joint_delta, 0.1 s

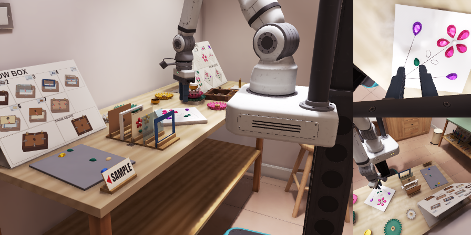R joints 21 32 131 0 16 -67, 421 -136 863, 0 0 -100, 72 -69 0, 22. Torso joints 543. Base. Camera -43 1089 1200, 36 -88 -31, -93 -37 0

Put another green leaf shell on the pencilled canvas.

R431453505500542594500
